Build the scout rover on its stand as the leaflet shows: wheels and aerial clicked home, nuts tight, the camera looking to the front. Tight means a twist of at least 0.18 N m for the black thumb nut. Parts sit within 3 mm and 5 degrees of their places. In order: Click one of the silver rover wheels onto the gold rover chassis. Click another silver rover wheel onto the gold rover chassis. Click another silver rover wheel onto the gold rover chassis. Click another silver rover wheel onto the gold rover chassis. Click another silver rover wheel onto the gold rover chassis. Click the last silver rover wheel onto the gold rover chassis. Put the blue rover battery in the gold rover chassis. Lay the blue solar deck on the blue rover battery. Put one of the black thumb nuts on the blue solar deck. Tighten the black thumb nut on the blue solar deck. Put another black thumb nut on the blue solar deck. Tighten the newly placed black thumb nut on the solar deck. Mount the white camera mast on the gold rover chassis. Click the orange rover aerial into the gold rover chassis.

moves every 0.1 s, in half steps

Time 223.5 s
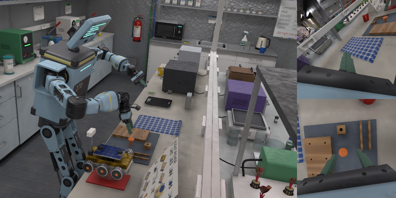C521 R495705646534594498493500400063e422650589 L515683786558532425429564472000e417642861

R512540534500498500500
R505528516
R501518506
R500510500
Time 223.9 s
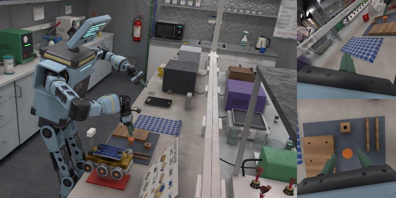C521 R496711649534594498494500400063e426653593 L515683786558532425429564472000e417642861

hold
hold
hold
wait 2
R499516502
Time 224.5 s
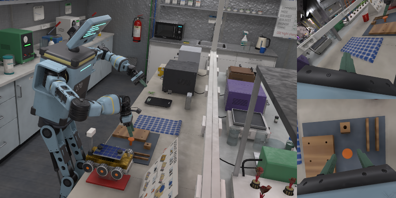C521 R496711649534594498494500400063e426654593 L515683786558532425429564472000e417642861

R500534503
R500544503
R500542500500498500500
R498538499
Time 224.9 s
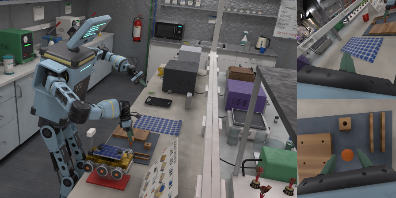C521 R496720649534594498494500400063e426658594 L515683786558532425429564472000e417642861

R500532500
R500518500
R500506500
hold
R500500500500500500465
hold
